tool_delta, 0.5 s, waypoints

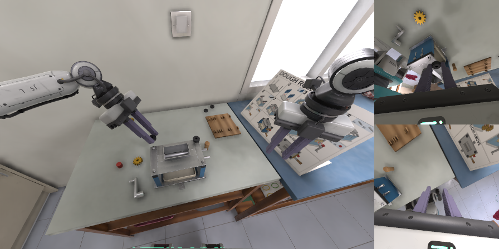R 292 350 217, 0 100 1, 89 0 -45, 36. L -130 366 292, 52 85 -12, 21 2 98, 27. Base. Head 0 46. Camera 527, 0 72 70, 100 0 0

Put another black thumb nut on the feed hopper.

R500500501 L498480506505495511473 B500500500 E499500
